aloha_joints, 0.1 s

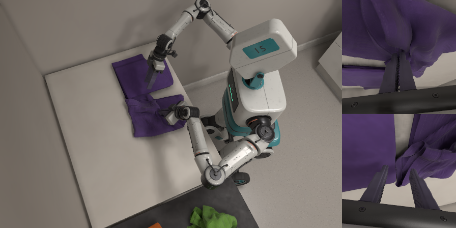R joints 115 44 -106 98 -75 63 -136, 549 -135 903, 32 32 -89, -19 94 27, 46. L joints 95 40 -91 122 -113 60 -134, 482 15 861, 47 -44 -77, 69 72 0, 3. Torso joints 210. Base. Camera 560 737 2243, -8 -45 -89, -100 6 6
[1.663, 0.693, -1.584, 2.126, -1.969, 1.046, -2.339, 0.03, 2.006, 0.766, -1.844, 1.712, -1.312, 1.099, -2.373, 0.36, 0.210, 0.000, 0.000, 0.000]

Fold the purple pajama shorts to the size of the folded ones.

[1.663, 0.694, -1.584, 2.126, -1.970, 1.045, -2.339, 0.01, 1.986, 0.804, -1.845, 1.753, -1.315, 1.043, -2.237, 0.33, 0.210, 0.000, 0.000, 0.000]
